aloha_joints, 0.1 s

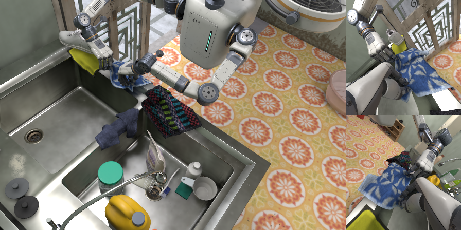R joints 76 82 -91 91 132 -73 -93, 354 -311 300, 1 9 -100, 1 100 9, 0, tips 14 41 124, 19 55 126, 4 53 126, -13 47 122, -28 49 109. L joints 64 5 -75 91 70 -65 -12, 352 -168 296, 1 -1 -100, 1 100 -1, 0, tips 15 -36 125, 21 -51 126, 4 -50 125, -12 -47 122, -28 -49 109. Torso joints 514. Camera 989 425 1232, -53 -28 -80, -60 79 12
[1.109, 0.079, -1.316, 1.583, 1.220, -1.127, -0.204, 0.00, 0.015, -0.036, 0.125, 0.021, -0.051, 0.126, 0.004, -0.050, 0.125, -0.012, -0.047, 0.122, -0.028, -0.049, 0.109, 1.327, 1.436, -1.580, 1.582, 2.295, -1.271, -1.632, 0.00, 0.014, 0.041, 0.124, 0.019, 0.055, 0.126, 0.004, 0.053, 0.126, -0.013, 0.047, 0.122, -0.028, 0.049, 0.109, 0.514]

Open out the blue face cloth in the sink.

[1.166, 0.114, -1.261, 1.659, 1.273, -1.202, -0.164, 0.00, 0.019, -0.071, 0.108, 0.019, -0.031, 0.117, 0.005, -0.042, 0.121, -0.012, -0.047, 0.122, -0.028, -0.049, 0.109, 1.405, 1.461, -1.515, 1.653, 2.219, -1.357, -1.483, 0.00, 0.019, 0.074, 0.108, 0.020, 0.035, 0.117, 0.005, 0.042, 0.120, -0.013, 0.047, 0.122, -0.028, 0.049, 0.109, 0.514]
